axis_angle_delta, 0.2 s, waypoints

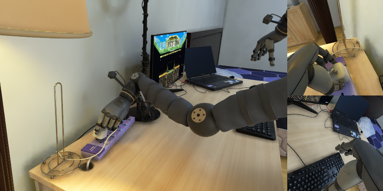R 545 63 291, 0 0 -100, 100 0 0, 96, tips 15 -12 123, 21 106 124, 4 106 125, -13 107 122, -28 104 102. L 419 757 74, 5 44 -90, 88 -44 -17, 24, tips 14 -20 125, 16 -73 126, 6 -45 63, -10 -43 57, -21 -42 51. Camera -269 726 452, 93 -16 -34, -16 -99 2

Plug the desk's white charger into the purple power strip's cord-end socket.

right position: 0.0 0.0 0.0
left position: 0.1 -0.3 -0.2; rotation: -0.55 0.34 -0.76 0.1; gripper: 0.9; thumb: 0.2 -2.0 -0.4; index: 0.2 1.9 -0.4; middle: 0.0 0.0 0.0; ring: 0.0 0.0 0.1; little: 0.0 0.0 0.0
